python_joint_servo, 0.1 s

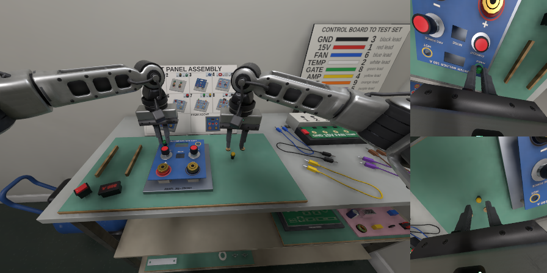R joints 90 31 -81 92 -90 99 -110, 471 -118 80, 0 0 -100, 15 99 0, 32. L joints 101 28 -97 82 -80 90 -121, 503 121 83, 0 0 -100, -9 100 0, 13. Torso joints 328. Base. Camera 127 -4 375, 80 -3 -60, -4 -100 0
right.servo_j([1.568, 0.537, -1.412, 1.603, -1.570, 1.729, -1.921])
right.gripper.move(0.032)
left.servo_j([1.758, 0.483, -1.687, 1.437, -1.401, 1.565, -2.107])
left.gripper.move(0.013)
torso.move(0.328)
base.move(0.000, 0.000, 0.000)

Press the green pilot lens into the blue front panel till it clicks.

left.servo_j([1.748, 0.483, -1.692, 1.439, -1.409, 1.556, -2.104])
left.gripper.move(0.007)
